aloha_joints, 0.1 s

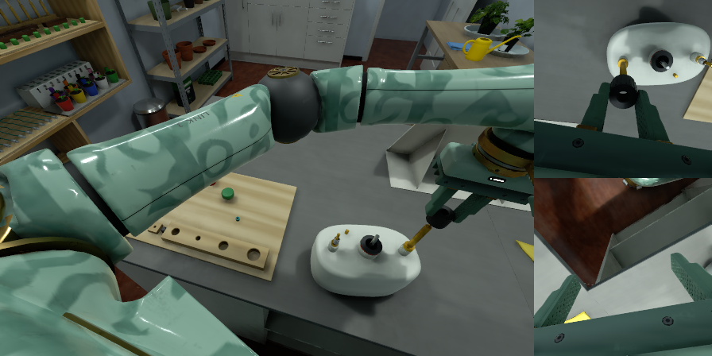R joints 87 78 -90 144 -132 104 -146, 305 -290 188, 0 0 -100, 0 100 0, 110. L joints 97 -6 -80 66 127 -123 130, 499 -78 271, 0 1 -100, -27 96 1, 31. Torso joints 312. Base. Head 35 47. Camera 142 44 597, 55 39 -74, 57 -82 0
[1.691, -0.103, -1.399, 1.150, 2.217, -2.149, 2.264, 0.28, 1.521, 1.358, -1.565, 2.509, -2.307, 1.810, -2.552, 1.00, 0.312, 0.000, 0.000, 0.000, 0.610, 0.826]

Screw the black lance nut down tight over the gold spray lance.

[1.679, -0.097, -1.404, 1.161, 2.195, -2.132, 2.272, 0.00, 1.521, 1.360, -1.565, 2.509, -2.307, 1.808, -2.553, 1.00, 0.312, 0.000, 0.000, 0.000, 0.610, 0.825]
